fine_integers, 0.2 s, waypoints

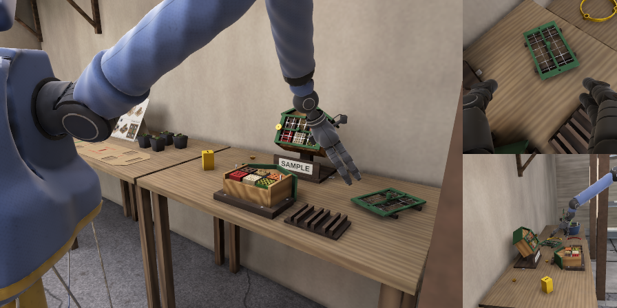R 358 -928 154, 22 -52 -83, -97 -17 -16, 148, tips 0 -86 177, 15 84 178, -15 84 178. Base. Camera -649 -688 480, 95 12 -28, 13 -99 -1
35831,-92804,15389,20890,-18411,7760,14762,0,-8606,17708,1517,8403,17807,-1517,8410,17780,0,0,0

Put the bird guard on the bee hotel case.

36449,-97160,15045,22278,-17501,6380,14727,0,-8593,17714,1517,8440,17796,-1517,8441,17769,-5,0,0
